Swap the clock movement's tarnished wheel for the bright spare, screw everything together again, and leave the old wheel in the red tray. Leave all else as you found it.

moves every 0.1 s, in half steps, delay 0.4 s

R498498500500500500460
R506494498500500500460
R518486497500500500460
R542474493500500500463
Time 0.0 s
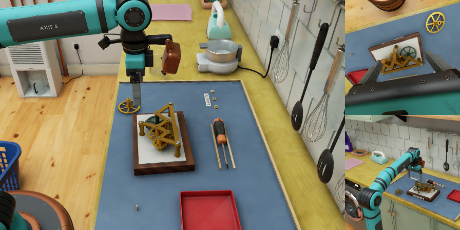C537 R477629446500600500496500600110

R564464490
R582456489
R590452489
R580456491
R562466492
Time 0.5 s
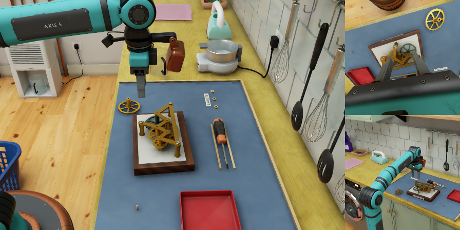C537 R482626445500600500496500600052

R536478493
R516486497
R504494498
hold
hold
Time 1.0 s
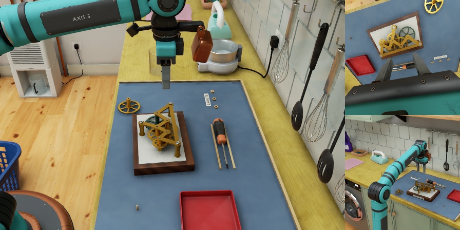C537 R498619443500600500496500600052

hold
hold
R496496500
hold
hold
R496496498
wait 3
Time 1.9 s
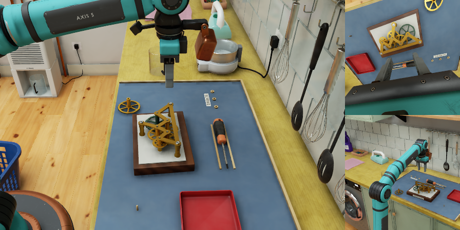C537 R498618443500600500496500600052

R512506504500518500500
R530518509500538500500
R556534517500568500500
R577548523500592500500
R590558526500610500500
R595560527500620500500
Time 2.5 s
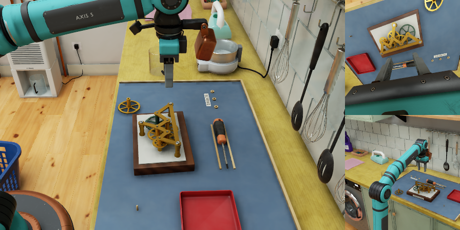C537 R499618443500600500500500600052

R597562528499622498500
R597562528499622498500
R595560527499620499500
R592558526500614500500
R576546523500596500500
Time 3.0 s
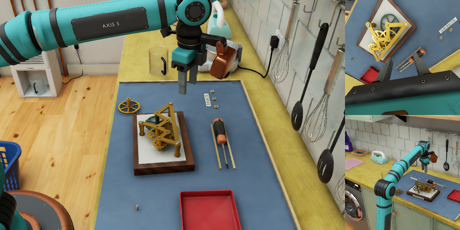C537 R516629448499600500564500577052

R556534516501572498500
R531518510500542498500
hold
hold
hold
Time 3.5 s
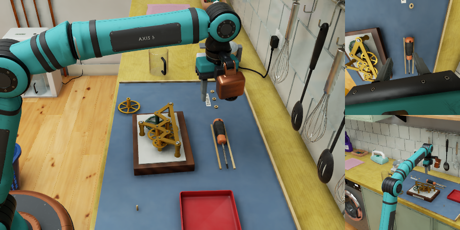C537 R535641453499600500600501508052

hold
R498508496488498501500
R500522494476498501500
R500542492454496500500
R502558490438494500500
R502566492426490500500
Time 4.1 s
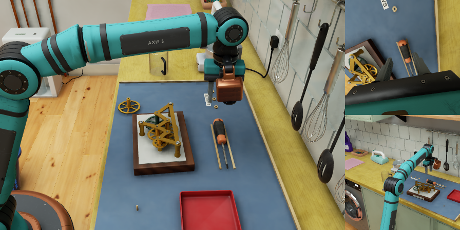C537 R537643454500600500600500495052

R502566492424490501500
R502564490436492501500
R501560488454494500500
R499556486474496500500
R499550486
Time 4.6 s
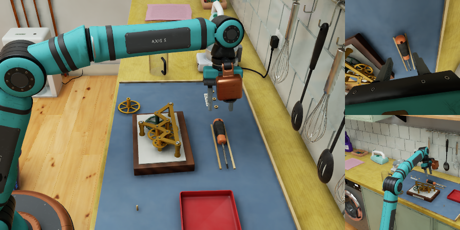C537 R538653452500594465600499499052

R499534490
R499520494500500500460
R498506498500500500460
R498500498500500500461
hold
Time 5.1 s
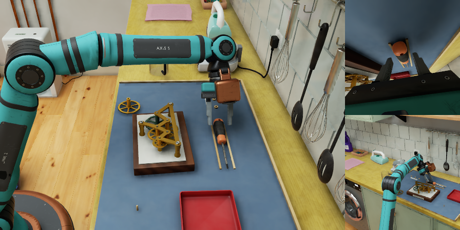C537 R538665450502581441600500503052

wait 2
R498478498
R498454498
R496414498
R496384498
R492362495499494506500
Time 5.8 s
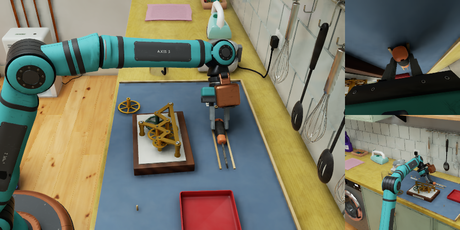C537 R538667450502581441600500503032

R489358489498482516500
R476368477496460534500
R464384465495438552500
R456406455493422568500
R450424448492412577500
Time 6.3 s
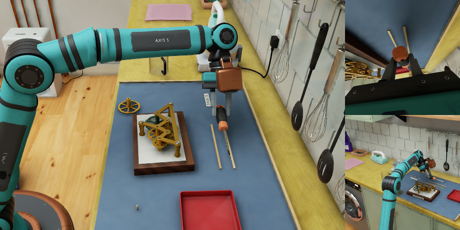C537 R538648450501581441600501504032

R449438446492408579500
R448442446494406580500
R448444447495408581500
R450442448496410583500
R450446448497412584500
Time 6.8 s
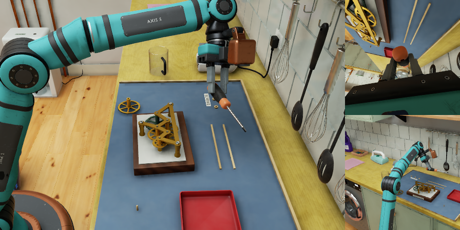C537 R531627443498578438578540547032

R451444448497412584500
R450444447496412585500
R449442447496412588500
R448442448498414589500
R450444449498416591500
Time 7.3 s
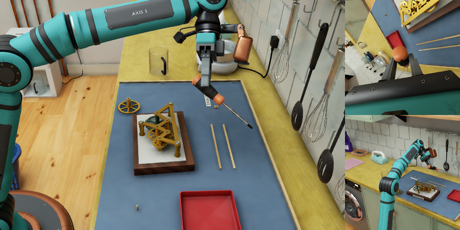C537 R521616432495574433503567574032

R450444448498418590500
R451450450497420589500
R458470456498432576500
R467496465499446561500
R479526478499466539500
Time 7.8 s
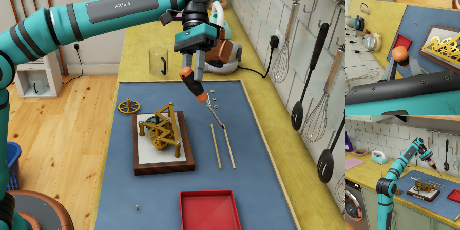C537 R511605422493569428425544549032

R489540489500480523500
R493534495
hold
R498504498500500500500
hold
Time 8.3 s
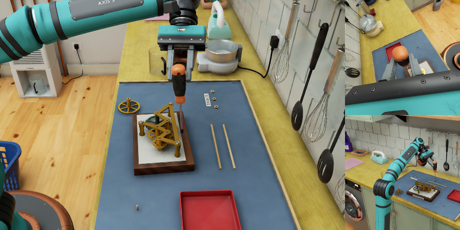C537 R504603414493564424401503511032

hold
R501504506
R502512510
R504516511
R501518506
R500516502
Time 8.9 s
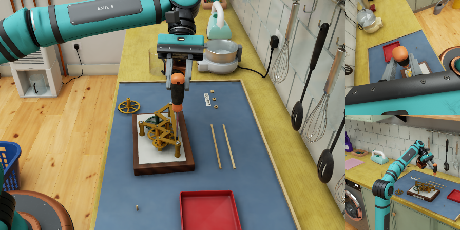C537 R504606414493564424400500509032

R498514500
hold
R498504498500498500500
hold
hold
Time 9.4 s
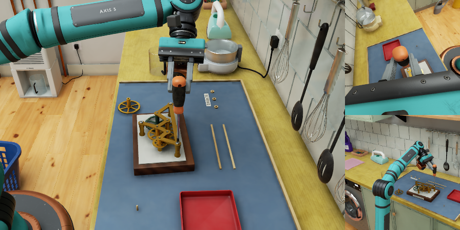C537 R505610415493564424400500509032

hold
R500502498502494500500
R500500498502488500500
R500500498502478500500
R498500498502470500500
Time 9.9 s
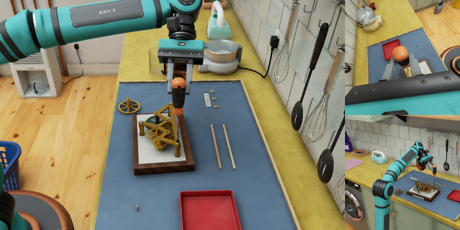C537 R504610416494564423400500508032

R498500498500460500500
R498500498500456500500
R498500498500452500500
R498500498502452500500
R498500498502452500500
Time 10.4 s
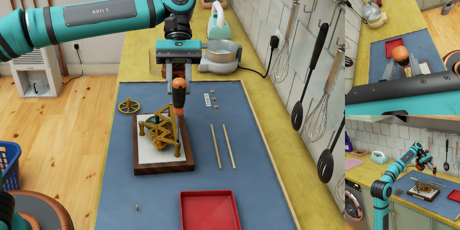C537 R505610415505564423400500493032

R498500498500452500500
R498500500500452500500
R498500499500452500500
R498500499499454502500
R498500499499456502500
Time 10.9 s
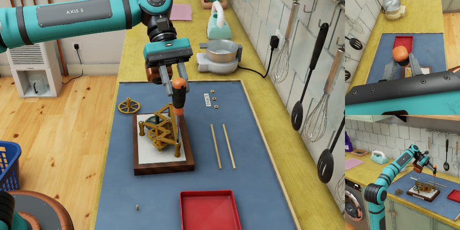C537 R505610415528564429407500464032

R498500499499468502500
hold
hold
hold
hold
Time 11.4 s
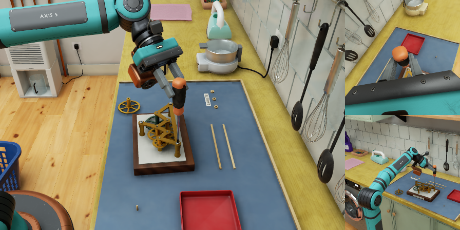C537 R505610416552564443425500434032

R497490498502500501500
R498482496
R499472492502504501500
R501472488500508500500
R501480488
R500488493498506499500
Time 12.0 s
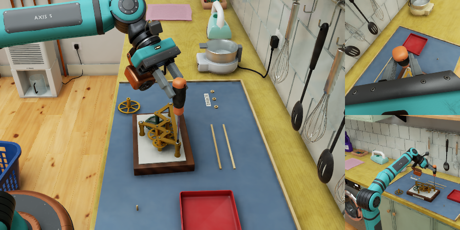C537 R505610416553564444427500431032

hold
hold
hold
R489490509500492500500
R476484520500480500500
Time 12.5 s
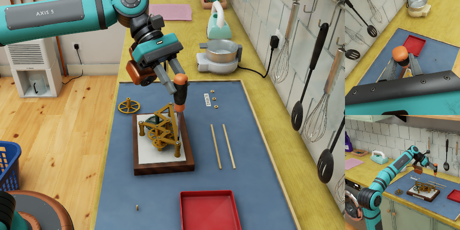C537 R505606414550564442425500434032

R454482540500462500500
R433486557500446500500
R419492573501432498500
R412496579501426499500
R413498580502424499500
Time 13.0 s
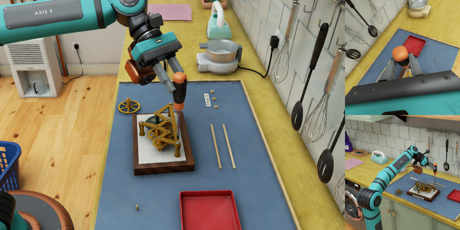C537 R504605416554564445428500430032

R418502575502428499500
R434508561500442500500
R454512542500460500500
R476512524501478502500
hold
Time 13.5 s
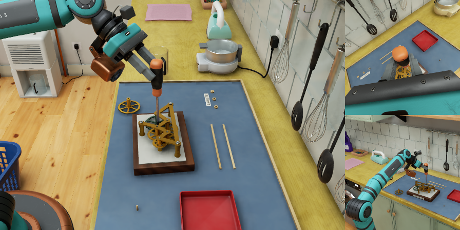C537 R489604429572564471463500407032

R495502503
hold
hold
hold
R492504501
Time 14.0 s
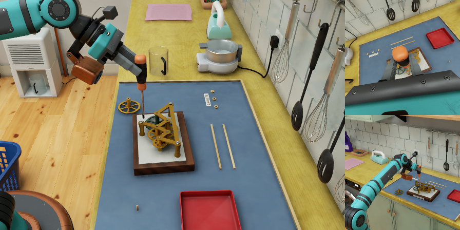C537 R480606437577564493490500400032

R489510504
R487516505
R489516504
R493516503
R496514501
R498508500500498500500
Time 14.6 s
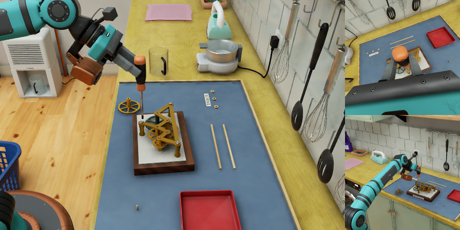C537 R479608438577564493491500400032

R498502498500494500500
R498500500500490500500
R498500500500488500500
R498500500500484500500
R498500500500484500500
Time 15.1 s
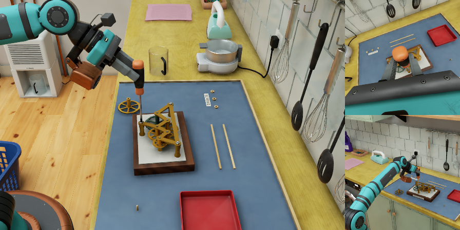C537 R479610438577564493491500400032

hold
hold
R500500500500498502500
hold
hold
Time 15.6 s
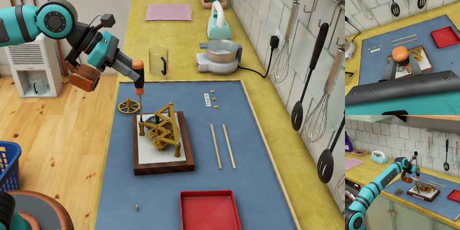C537 R478610438577563501501501400032

R498500500
R498494500
R498484500500502500500
R498476498500510500500
R496476498500524500500
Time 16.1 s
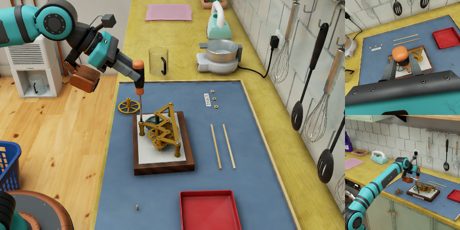C537 R479610438577564502502501400032

R496482498500542500500
R496490498498560500500
R497492496498574498500
R497494497499580498500
R499496496499582498500
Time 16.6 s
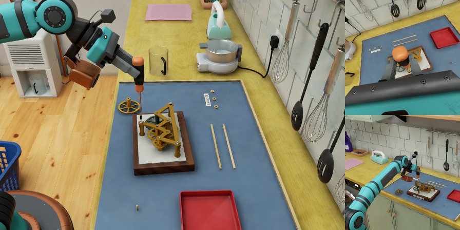C537 R479608438577564497495501400032

R497494495499582498500
R497496495500584500500
R496496495500584500500
R496498496500584500500
R495498497499584502500
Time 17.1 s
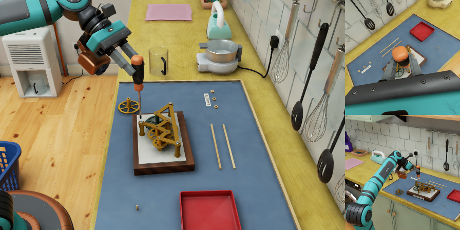C537 R478607437565564459447500415032

R495498497499582502500
R495498496499580502500
R495498496500570500500
R496498497500556500500
R496498498500536500500
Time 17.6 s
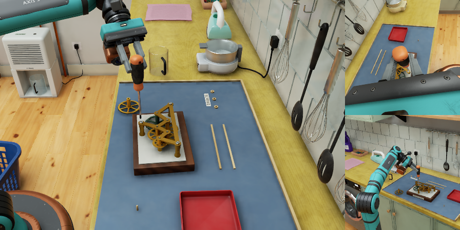C537 R478606437528564428407501464032

hold
hold
R498498496500502500500
hold
hold
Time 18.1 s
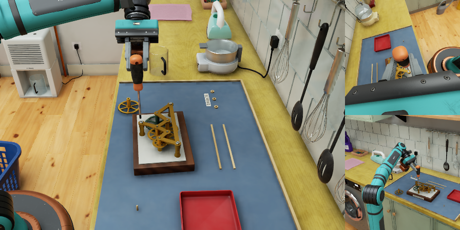C537 R478606437500564423400501500032

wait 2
R498504504
R501512508500502500500
R501516510
R503518506
R500514502
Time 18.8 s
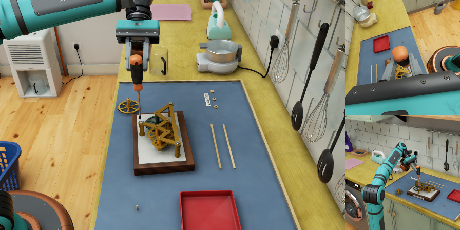C537 R478606436499564423400501501032

R498512500
R498508498500494500500
R498504498500488500500
R498500498500478500500
R498500498500472500500
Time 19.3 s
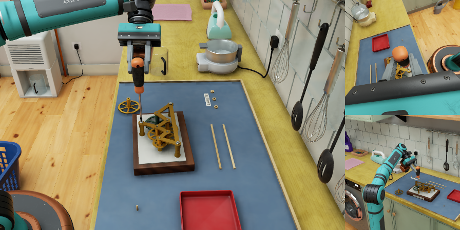C537 R478610438498564423400500502032

R498500498500464500500
R498500498500460500500
R498500498500456500500
R498500498502456502500
R498500498502456502500
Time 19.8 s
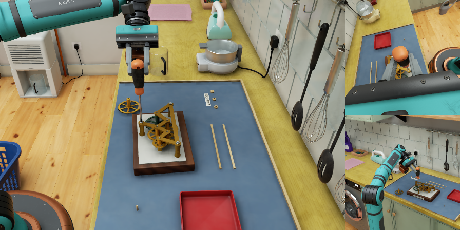C537 R478610438508563423400500490032

R498500498502456502500
R498500499500456500500
R498500499500456500500
R498500499500456500500
R498500499499458502500
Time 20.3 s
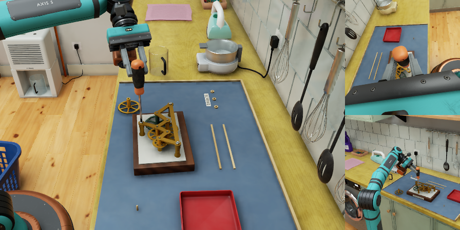C537 R478610438530564429408501461032

R498500499500470500500
hold
hold
hold
hold
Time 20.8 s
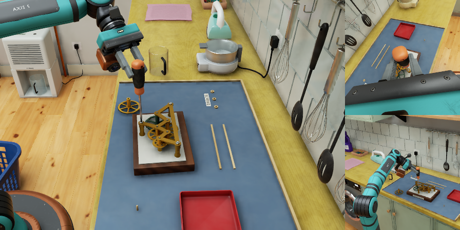C537 R478610438551563441424501435032

R497490498
R498482496
R499474492502504501500
R501472488500508500500
R501478488500508500500
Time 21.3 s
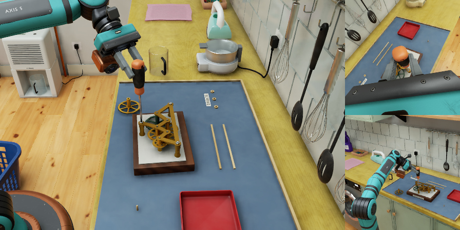C537 R479610438553563444427501432032

hold
R498494496
hold
hold
R507490510500492500500
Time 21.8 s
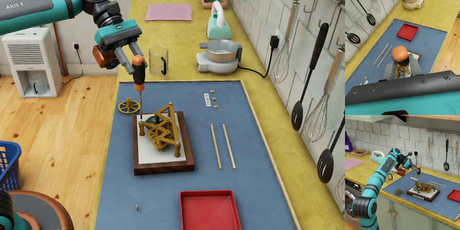C537 R479606436551564442424500435032

R518484523500482500500
R537482544500462500500
R552488560500446500500
R566492574501432498500
R573496583501424499500
R575498583500424497500
